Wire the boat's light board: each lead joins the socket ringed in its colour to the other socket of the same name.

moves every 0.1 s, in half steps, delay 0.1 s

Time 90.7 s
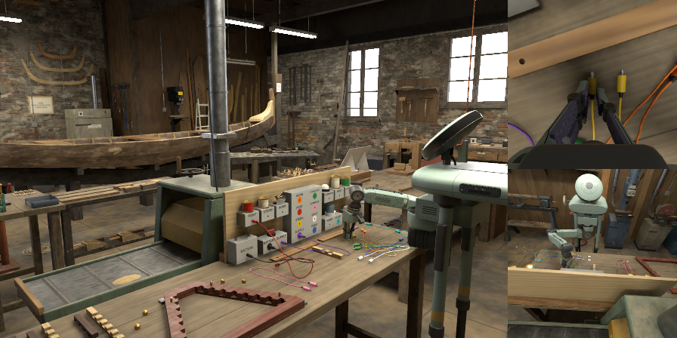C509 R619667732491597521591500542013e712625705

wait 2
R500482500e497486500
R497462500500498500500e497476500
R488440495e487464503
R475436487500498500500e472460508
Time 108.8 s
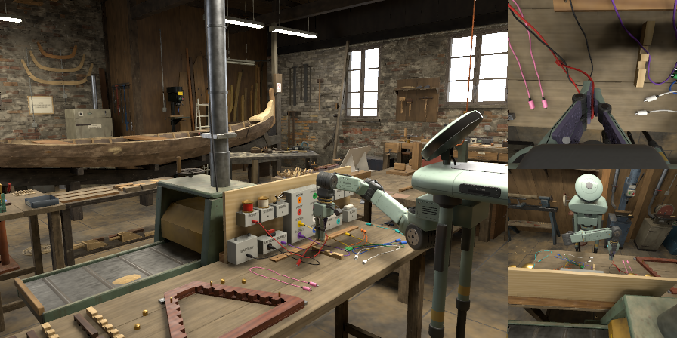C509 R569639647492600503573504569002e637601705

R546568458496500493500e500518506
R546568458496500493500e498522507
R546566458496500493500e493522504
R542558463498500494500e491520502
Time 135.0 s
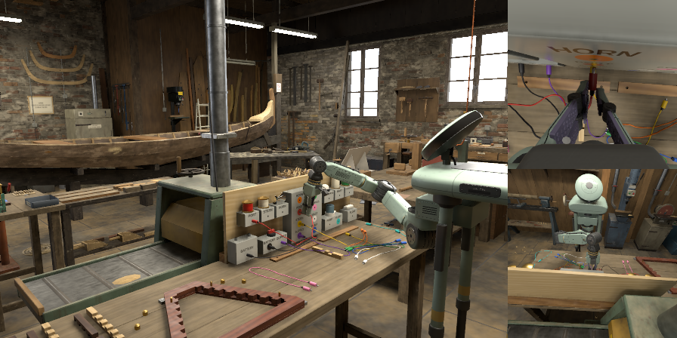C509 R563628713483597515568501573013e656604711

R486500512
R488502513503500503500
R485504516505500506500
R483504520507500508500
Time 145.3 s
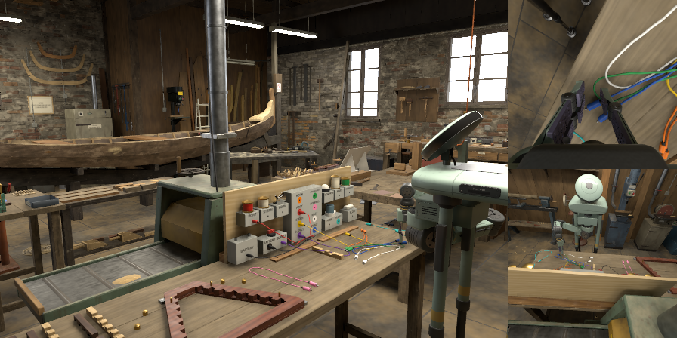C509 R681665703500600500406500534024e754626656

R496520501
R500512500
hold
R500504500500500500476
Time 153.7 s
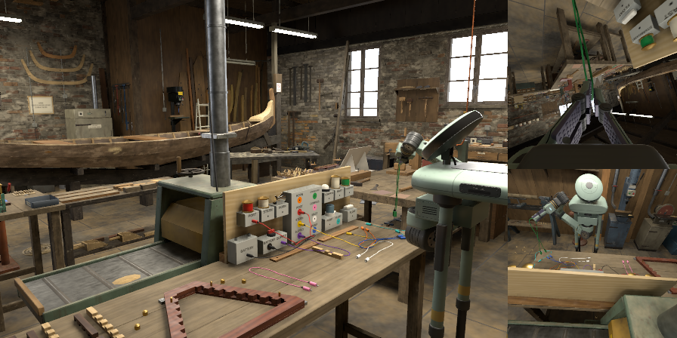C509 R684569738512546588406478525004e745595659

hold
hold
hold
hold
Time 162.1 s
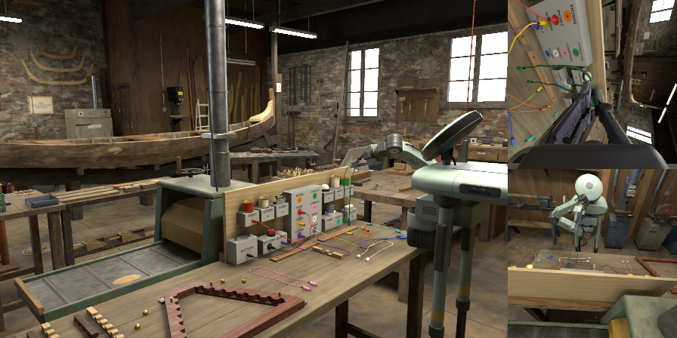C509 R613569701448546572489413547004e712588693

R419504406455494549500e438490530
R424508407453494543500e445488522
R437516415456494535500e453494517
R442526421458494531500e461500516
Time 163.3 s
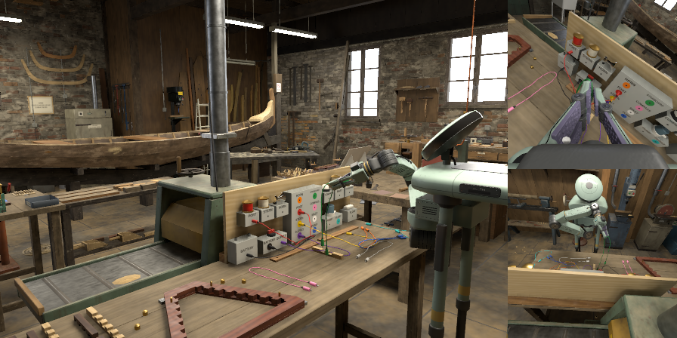C509 R584586659419548533519469593004e690587702

R498540446481492490500e451508516
R496550435478490487500e435512519
R494558423474490483500e418510518
R496564416473490478500e408508513
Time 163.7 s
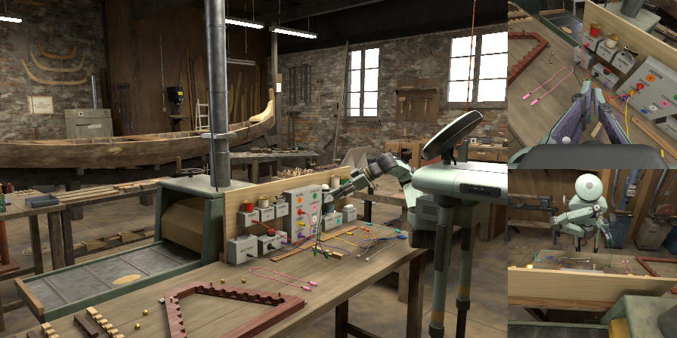C509 R583595647422559520511481598004e678588705

R495572406472488474500e386514509
R494582399474490470500e364522504
R492590399476492466500e360520489
R492596399480492462500e353526477
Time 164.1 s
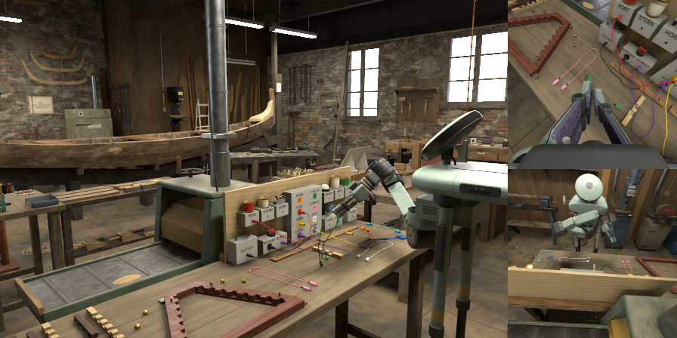C509 R582609630432573504503497600004e659591706

R491600402486494459500e362522466
R492600409490496458500e366530455
R493600422496498459500e382532452
R493602434500498460500
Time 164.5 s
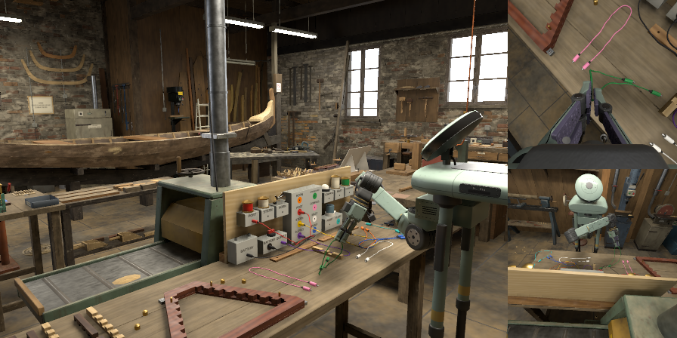C509 R580632607460591493501508600004e623597696

R492600454504498462500
R494602466507498462500
R493594480508500467500
R495576491508500472500
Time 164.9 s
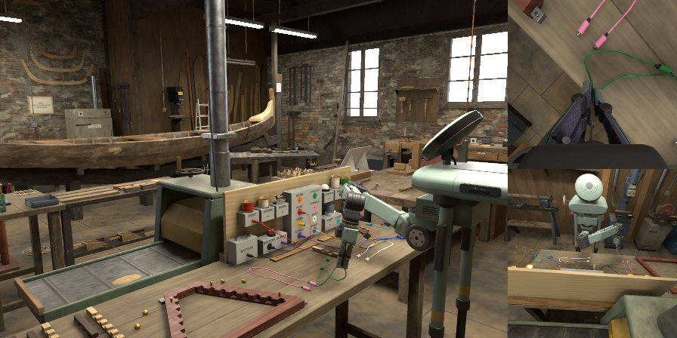C509 R579654598487599496501504600004e608603686

R497552497506500482500e476518481
R498534501504500489500e487508488
R498514501502500496500
hold
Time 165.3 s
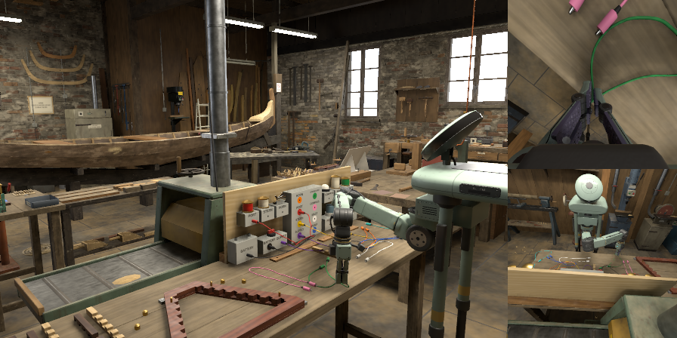C509 R578664597500600500502500600004e604606683

R500502500
hold
hold
hold
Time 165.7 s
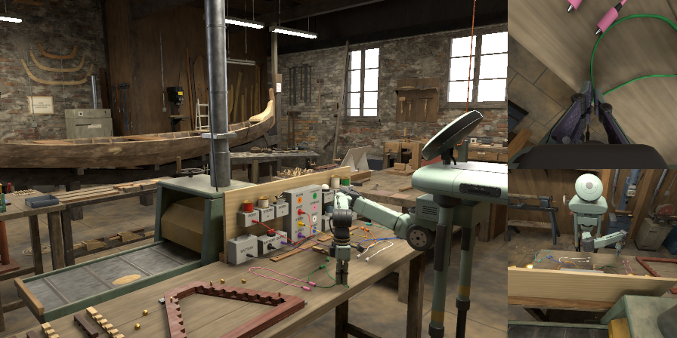C509 R578664597500600500502500600004e604606683

hold
hold
hold
hold
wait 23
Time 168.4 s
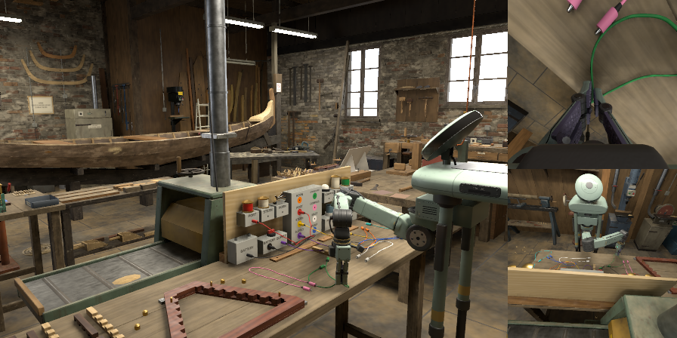C509 R578664597500600500502500600004e604606683

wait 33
R500500500500500500518
hold
hold
hold
hold
hold
hold
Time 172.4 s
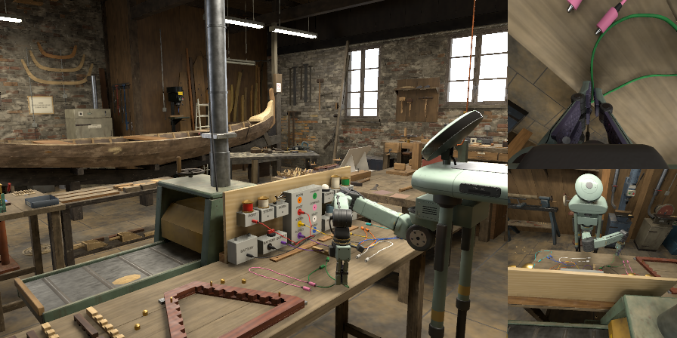C509 R578664597500600500502500600009e604606683

hold
hold
hold
R500496500500500500523
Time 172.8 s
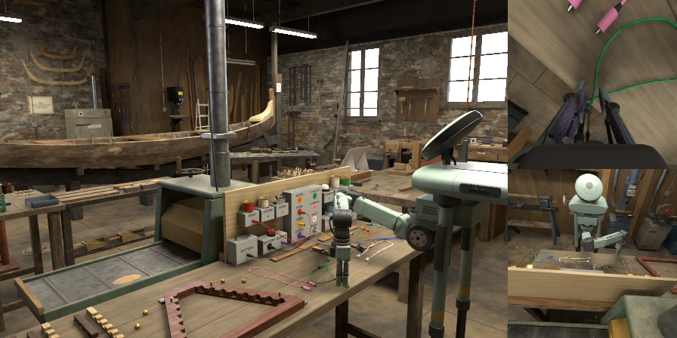C509 R578664597500600500502500600022e604606683

R500478500
R500454500
R500424500
R500406500
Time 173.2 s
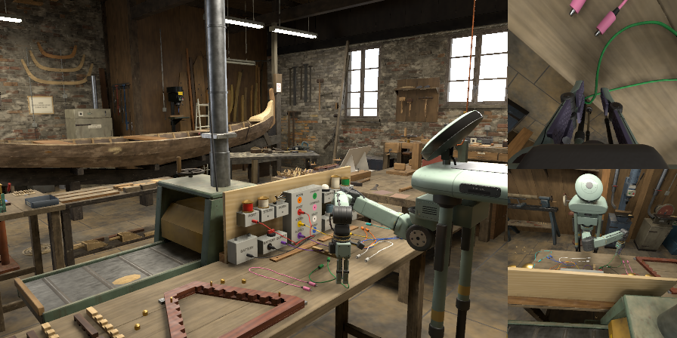C509 R578660597500600500502500600032e605604683

R503408503e513456491
R508424512502504499500
R523458530502514499500
R540490550501526502500
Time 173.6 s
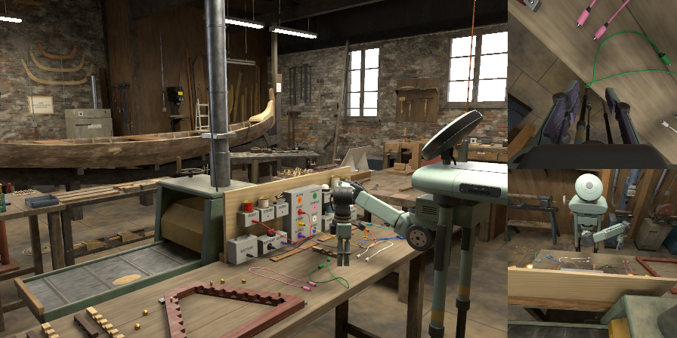C509 R579641598500600500503500600045e607596682

R559504574500544503500
R570504590501556504500e607492577
R575506596503562503500e625490574
R577508595503564503500
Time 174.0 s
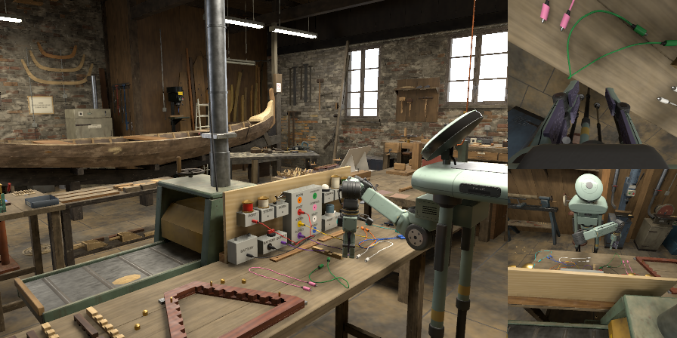C509 R592640615497600501536500593045e630594699

R577508595503566503500
R578506596504568502500
R580506598504568502500
R577506598504566502500
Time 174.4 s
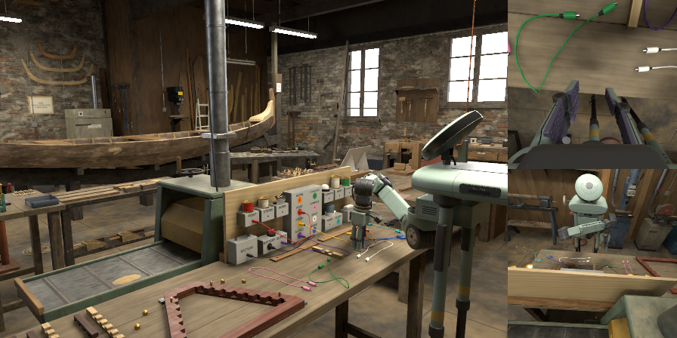C509 R608642635495600505575500566045e661597709

R575508596504566499500
R577508595504566499500
R580506598506566500500
R577504595507564499500e649528461
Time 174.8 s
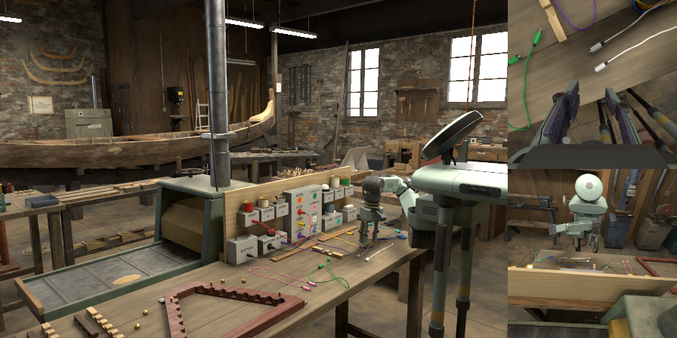C509 R623643653497600508596500529045e687603710

R577506595506566498500e663492422
R576506593506564498500e664454384
R578506596506566498500e639456377
R578506596506566498500e602484401
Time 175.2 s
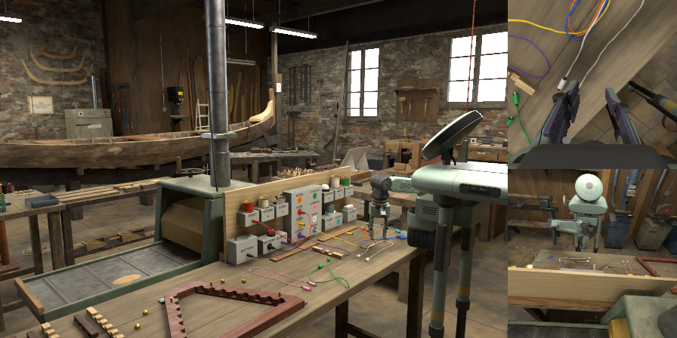C509 R638644672502599512599500483045e720603695

R577506598506566498500e572506427
R575506596506564498500e550506441
R578506596506566495500
R580506598506566495500
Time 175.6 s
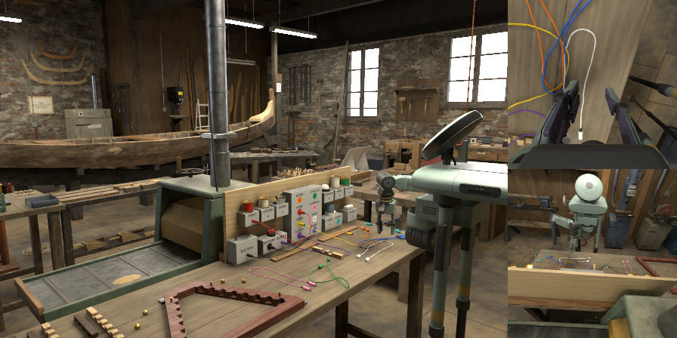C509 R655646692510599512580499439045e737602677

R577506598505564496500
R575508596505566496500
R575516596505566493500e501488492
R574524592503562492500e496492501
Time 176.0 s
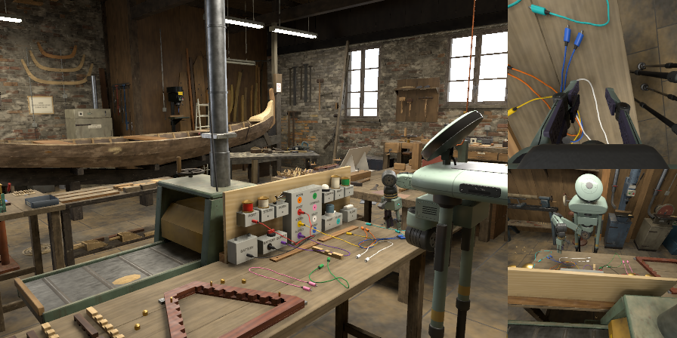C509 R671647712517598507542499409045e742602671

R562538578503552495500e497504508
R545546559503538497500e498514513
R523540533503522497500
R507526515
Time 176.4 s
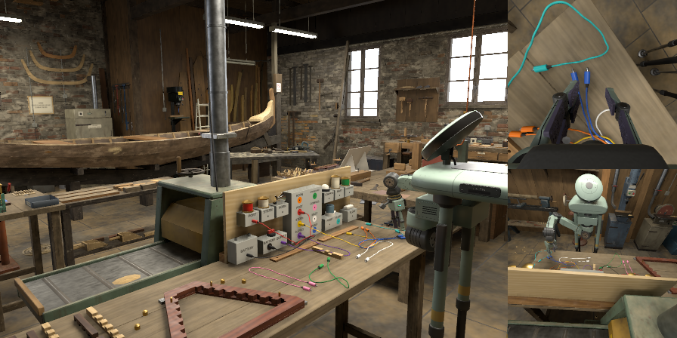C509 R685655729522597500503499400045e741603672

R500512506
hold
R500502500500500500500
hold
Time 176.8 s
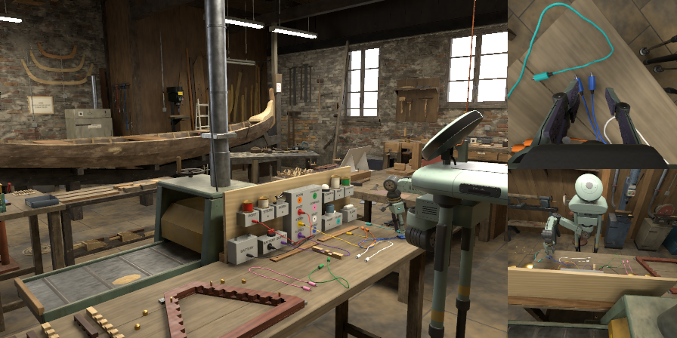C509 R686658730523597500501500400045e741604672

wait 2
R506506500500498500478
R514512498500496500500
R523522499500496500500
R526530499500496500500
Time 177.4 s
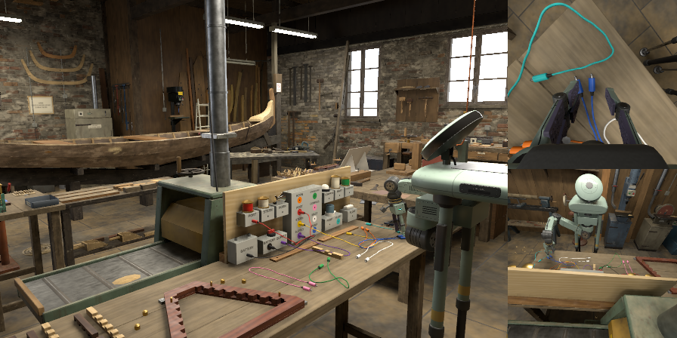C509 R688659730523597501503500400045e743605671

R517534498
R507530499
R500522503
R495524504
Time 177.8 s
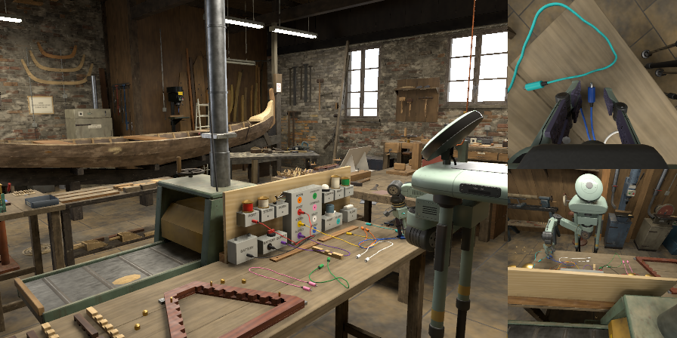C509 R691664730523597502504501400035e745608670

R484522503
R474516501
R472508498e487496519
R472506498e486492517
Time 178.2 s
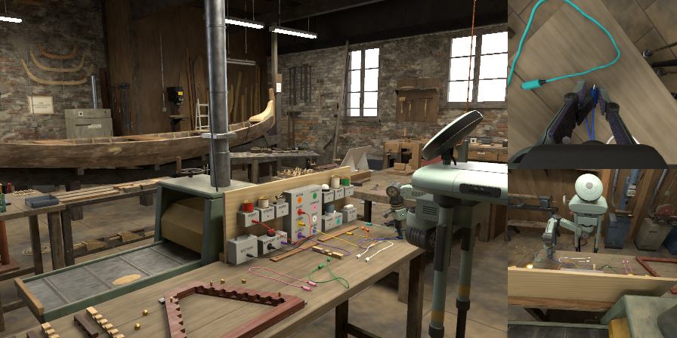C509 R689666730523597501504500400020e744609671

R479506500
R486506499
R492504499
hold
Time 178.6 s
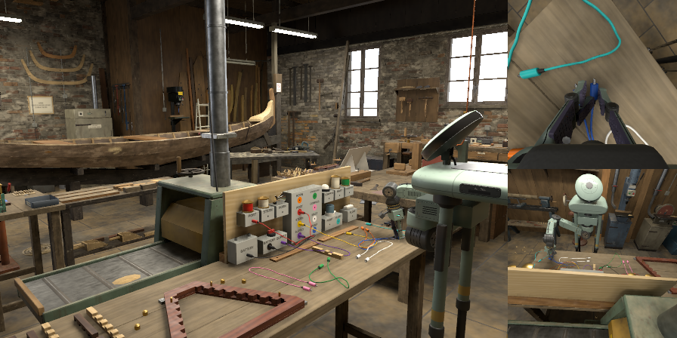C509 R684666730523597501504500400019e742608674

hold
hold
hold
hold
R493504498
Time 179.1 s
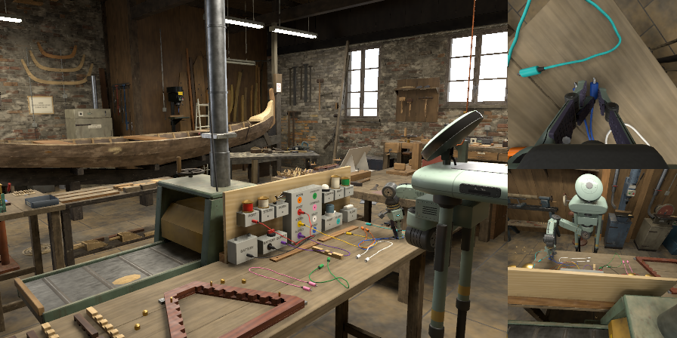C509 R684666730523597501504500400019e742608674

R486504496
R483504496
R485504495
R490502498
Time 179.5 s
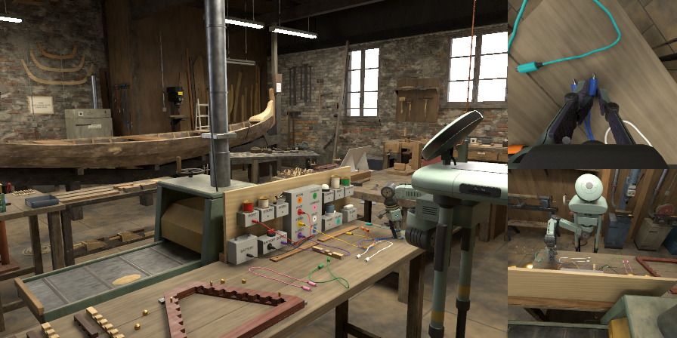C509 R682667730523597501504500400020e741608676

hold
hold
hold
hold
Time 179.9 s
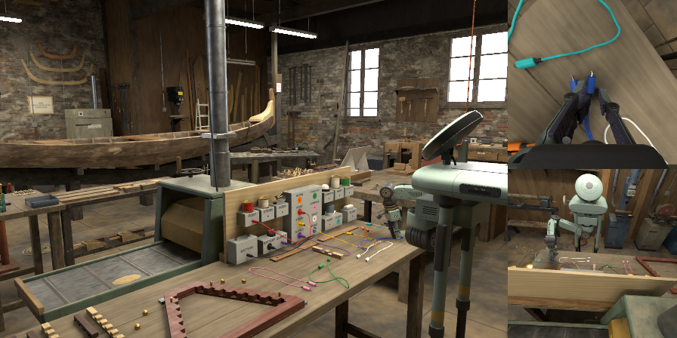C509 R681667729523597501505500400021e740608676

R503502503500504500500
R505502503500508500500
R508504503500512500500
R508506503500512500500
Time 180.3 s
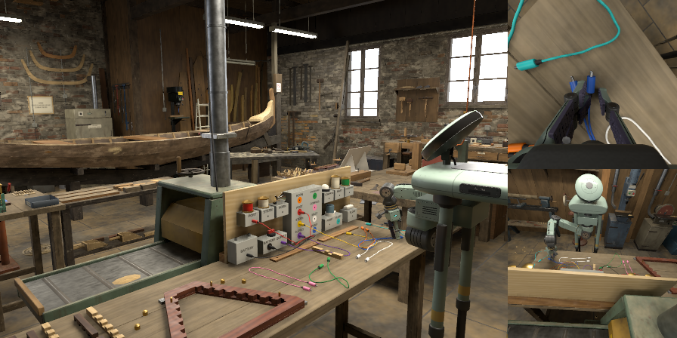C509 R681667730523597500501500400021e740608677

hold
R504504502
hold
R503502500500500500484
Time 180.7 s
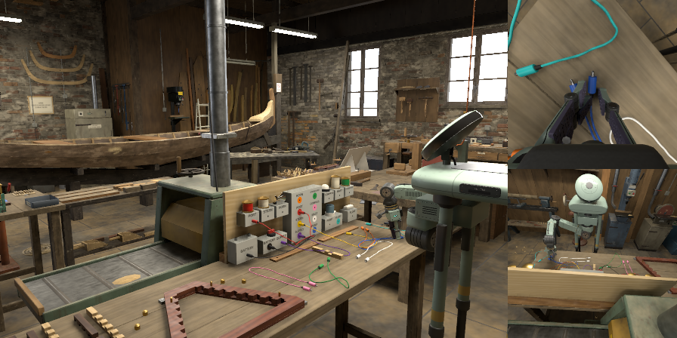C509 R682667730523597499497500400020e740608677

hold
hold
hold
hold
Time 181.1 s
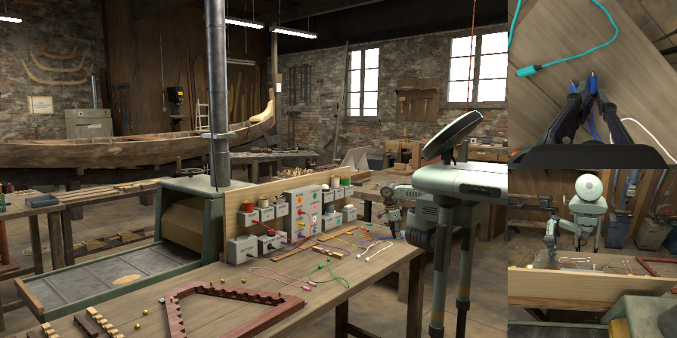C509 R682667730523597500497500400014e740608676

hold
hold
hold
R503500500
R503498500500500500511
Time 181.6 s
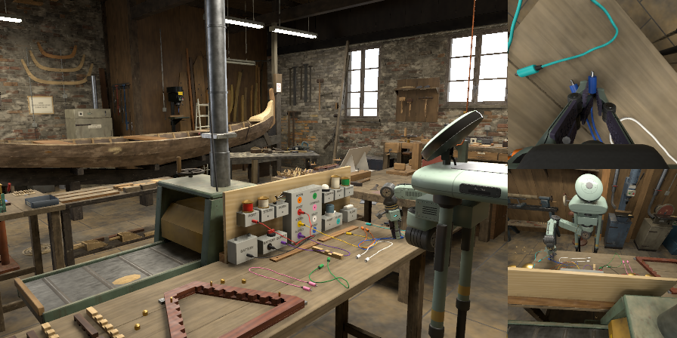C509 R682667730523597500497500400013e740608676

hold
R500498500
hold
hold
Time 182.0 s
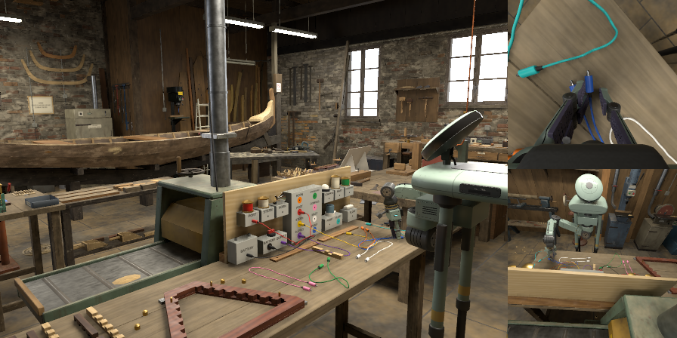C509 R682666730523597500497500400025e740608676

hold
hold
hold
R504502505500492500500
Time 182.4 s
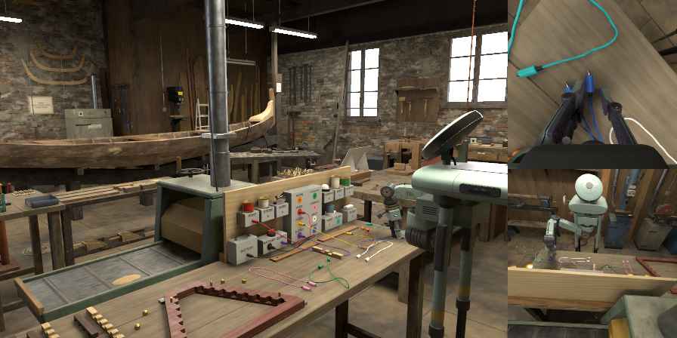C509 R682666730523597500497500400027e740608676

R507506508500484500500
R505506506500486500500
R501502502
hold
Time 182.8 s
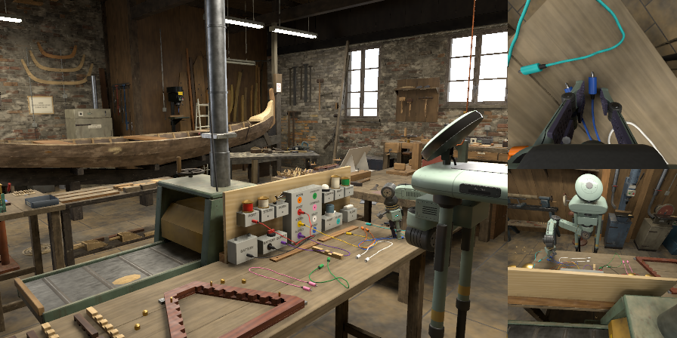C509 R683667731523597501505500400026e741609676

hold
R500502500499500498481
hold
R500502500
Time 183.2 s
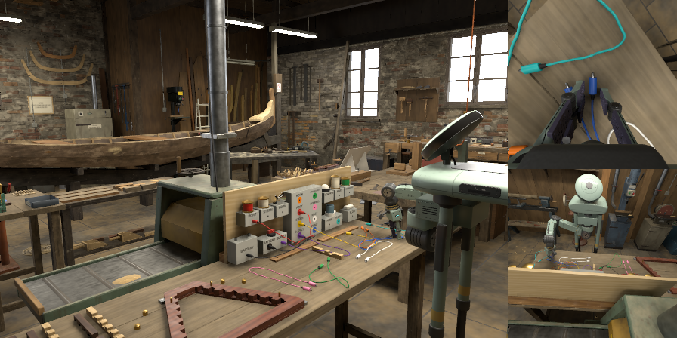C509 R683667731523597501505500400023e741609676

hold
hold
hold
hold
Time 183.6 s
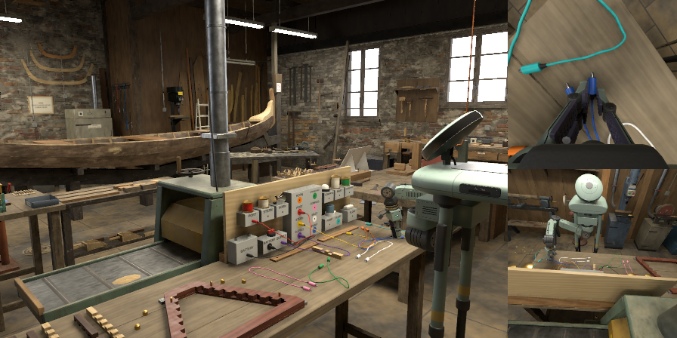C509 R683667731523597501505500400013e741609676

hold
R500482500
R500458500e495472494
R497422500
R492398499500498500500
